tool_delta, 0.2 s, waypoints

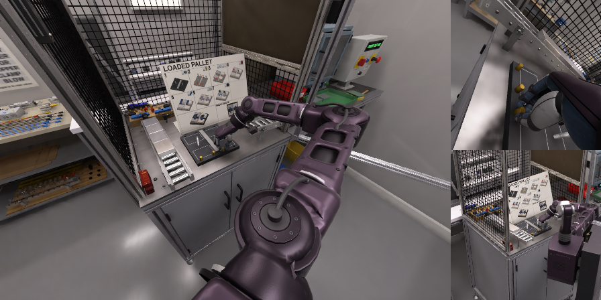R -11 417 460, -6 100 -1, -99 -6 -12, 5, tips 11 29 105, 20 47 105, 5 46 105, -9 36 47, -18 35 43. Base. Head -60 43. Camera 450, 0 68 73, 100 0 0

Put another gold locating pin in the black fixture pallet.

R500500501500500500504t500497500i500503500m500503500r500499500l500500500 B500500500
